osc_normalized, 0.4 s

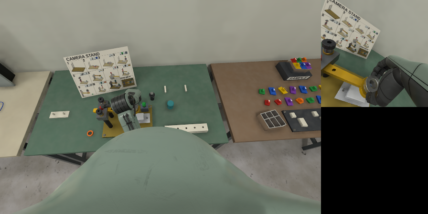R 523 127 212, 0 0 -100, 98 -18 0, 50, tips 19 19 148, 31 89 150, 9 88 150, -13 52 67. Base. Camera 96 -4 942, 49 -3 -87, -6 -100 0

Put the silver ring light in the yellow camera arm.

[-0.001, 0.000, -0.061, 0.000, 0.000, 0.000, 0.39, 0.000, 0.000, 0.000, 0.000, 0.000, 0.000, 0.000, 0.000, 0.000, 0.000, 0.000, 0.000, 0.000, 0.000, 0.000]
